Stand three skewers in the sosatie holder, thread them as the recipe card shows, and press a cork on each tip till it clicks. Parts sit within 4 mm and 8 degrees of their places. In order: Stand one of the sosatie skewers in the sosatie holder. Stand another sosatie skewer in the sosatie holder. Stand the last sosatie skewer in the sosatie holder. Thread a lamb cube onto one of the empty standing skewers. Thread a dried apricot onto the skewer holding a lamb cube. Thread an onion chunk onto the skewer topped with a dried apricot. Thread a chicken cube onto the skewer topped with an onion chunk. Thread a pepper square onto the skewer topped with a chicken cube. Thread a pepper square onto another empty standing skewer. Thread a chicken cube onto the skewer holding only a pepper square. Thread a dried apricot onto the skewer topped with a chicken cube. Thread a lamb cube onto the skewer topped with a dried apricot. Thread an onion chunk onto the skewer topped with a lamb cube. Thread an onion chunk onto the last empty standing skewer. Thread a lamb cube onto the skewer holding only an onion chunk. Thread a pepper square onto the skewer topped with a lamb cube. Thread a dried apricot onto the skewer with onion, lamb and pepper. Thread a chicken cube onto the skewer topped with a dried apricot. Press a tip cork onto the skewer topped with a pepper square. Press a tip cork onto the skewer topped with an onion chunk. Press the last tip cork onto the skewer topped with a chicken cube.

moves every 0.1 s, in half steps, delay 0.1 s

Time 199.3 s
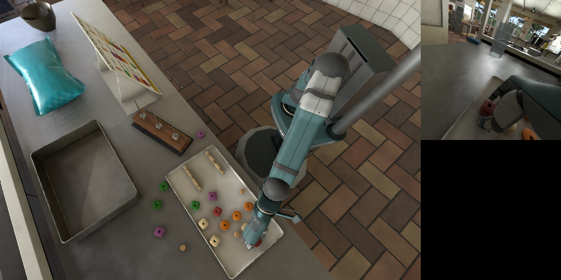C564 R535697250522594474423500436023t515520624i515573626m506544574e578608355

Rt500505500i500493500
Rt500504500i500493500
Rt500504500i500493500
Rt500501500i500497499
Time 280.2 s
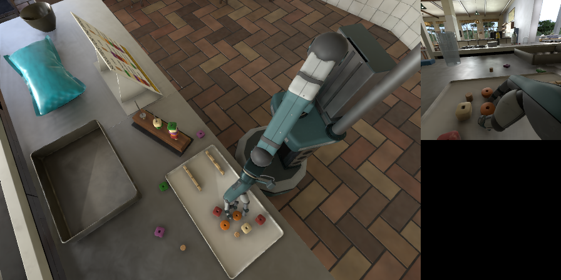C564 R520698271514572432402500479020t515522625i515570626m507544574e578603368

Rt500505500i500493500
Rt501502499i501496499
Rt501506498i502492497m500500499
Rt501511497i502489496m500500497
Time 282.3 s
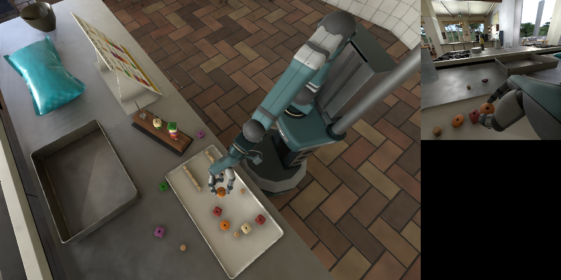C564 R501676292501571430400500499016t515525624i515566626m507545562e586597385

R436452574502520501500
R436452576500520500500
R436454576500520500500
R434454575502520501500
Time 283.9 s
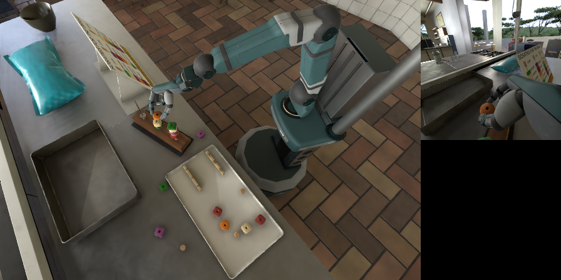C564 R448653352466572439413501550016t515525624i515566626m507545562e576598391

R478504529502506501500
R489502516
R495500509499502502500
hold
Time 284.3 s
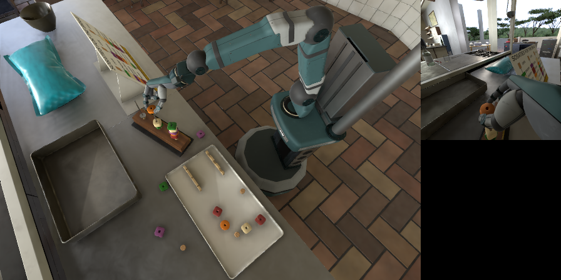C564 R442654358463572441416500554016t515525624i515566626m507545562e573599391

hold
hold
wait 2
R498506499
R496514501
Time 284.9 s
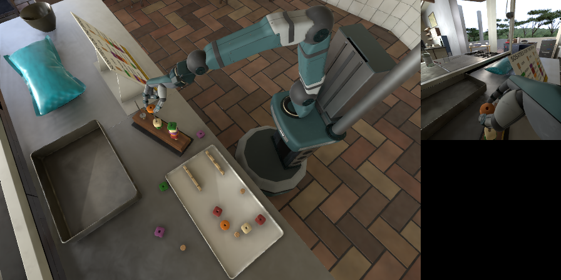C564 R442654358462572441416500554016t515525624i515566626m507545562e572599391

R498518501
R500520500
R500524500
R500530500
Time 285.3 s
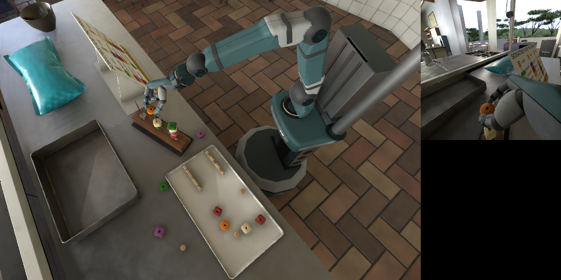C564 R442657358462572441416500554016t515525624i515566626m507545562e571600391

R500538500
R500546500
R500552500
R500550500
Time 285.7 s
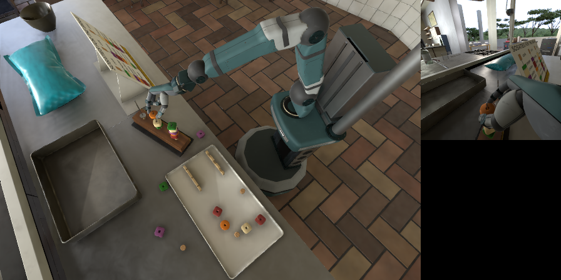C564 R442666358462572441416500554016t515525624i515566626m507545562e568601390

R500542500
R500528500
R499516502t500510498i502488497
hold
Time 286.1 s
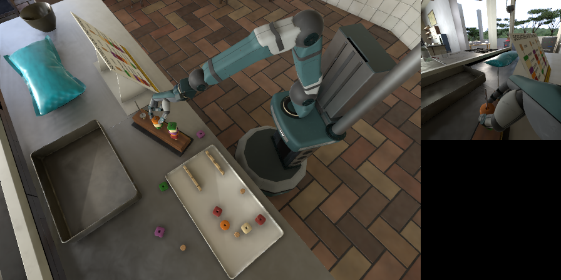C564 R442674358462572441416500554016t515525624i515566626m507545562e566602390

hold
hold
Rt500505499i500494498
Rt501500500i499500500
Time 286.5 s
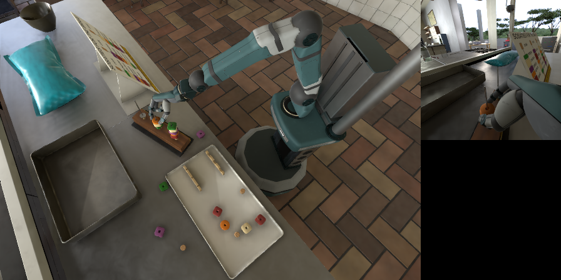C564 R442675358462572441416500554016t515525624i516566626m507545562e566602390

Rt500498500i500502500
Rt500496500i501504500
Rt500490500i501512500m500499503
Rm500498507
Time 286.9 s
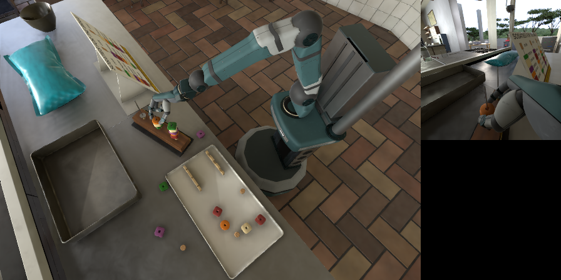C564 R442675358462572441416500554020t515522624i516568626m507545562e566602390

Rt500496500i499507500m500498507
Rm499499507
Rm499501505
Ri500499500m500501504
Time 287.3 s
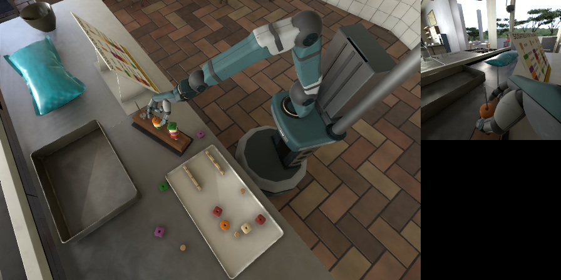C564 R442675358462572441416500554030t515515624i515578626m506543571e566602390

R501492502
R505480505
R508462510500502500500m500500501
R508446510
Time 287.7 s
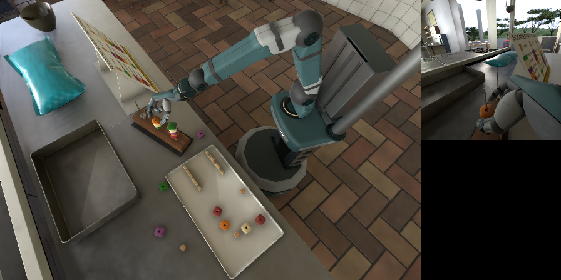C564 R442673359462572442416500554030t515516624i515578626m507544574e567601390

R506430508
R503412505
R511410489502496499500
R527422462505488497500
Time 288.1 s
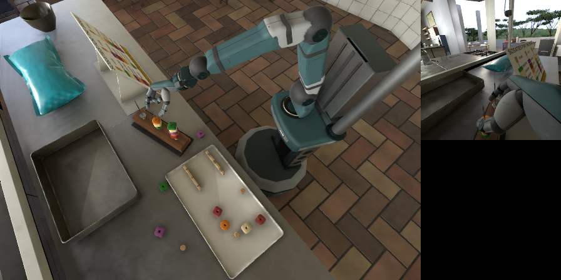C564 R443656361462572442416500555030t515516624i515577626m506543574e574599392

R545454435509482496500
R555490420511476497500
R559520413512472495500
R560534411512472495500
